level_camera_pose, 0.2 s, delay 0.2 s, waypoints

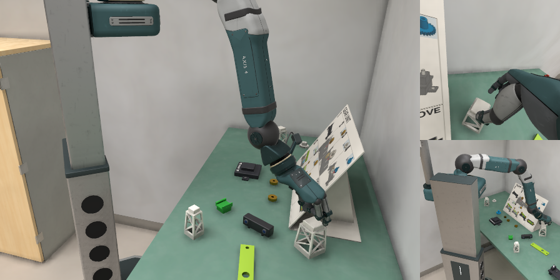R 266 479 678, 32 93 17, 47 0 -88, 32, tips 15 14 124, 15 79 125, 6 43 74. Base. Camera 1355, 1 39 92, 100 -2 0
R566620419532593517547500412032t500500500i500500500m500500500 B500500500

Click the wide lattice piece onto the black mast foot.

R567621421532593517548500412032m500500501
